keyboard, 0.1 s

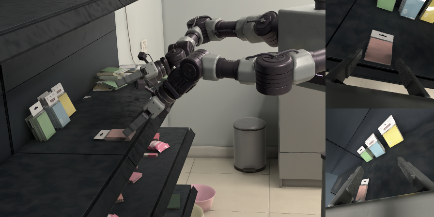R -177 468 1833, -91 30 -29, -10 51 85, 94. L -128 535 1597, -73 67 14, 19 0 98, 92. Camera 568, -2 29 96, 100 6 0

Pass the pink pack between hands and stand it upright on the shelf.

L> a3 f4
